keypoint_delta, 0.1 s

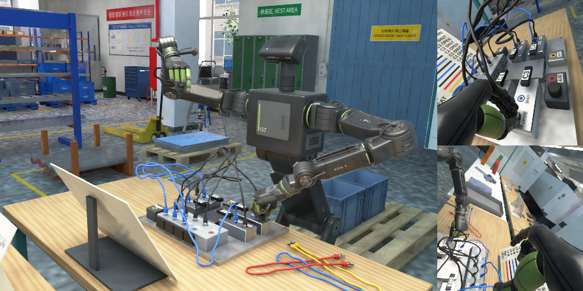R -120 139 1438, 11 97 -23, 39 -26 -88, 49, tips 15 3 124, 15 90 125, 6 44 74, -10 40 66, -21 39 59. L 163 536 1269, -9 97 22, 98 12 -18, 1, tips 14 -38 123, 25 -61 127, 6 -49 123, -10 -43 56, -22 -42 51. Base. Camera 612, 1 23 97, 100 -3 0

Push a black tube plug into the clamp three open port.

R500500500t500500500m500500500r500500500l500500500 L501501501514502497485499502t501509501i499497499m501485503r500502508l501503506 B500500500
